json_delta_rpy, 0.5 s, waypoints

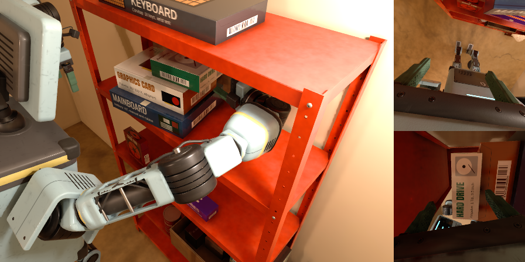R 554 -261 1389, 4 99 11, 21 10 -97, 98. L 258 144 1337, 0 0 -100, 0 -100 0, 110. Camera -6 -733 1822, 53 53 -66, 70 -71 -1

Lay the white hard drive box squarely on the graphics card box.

{"right": {"position": {"x": 1.3, "y": 0.3, "z": 0.1}, "rotation": {"roll": -2.8, "pitch": -48.9, "yaw": 5.0}}, "left": {"position": {"x": -0.1, "y": 0.1, "z": 0.2}}}
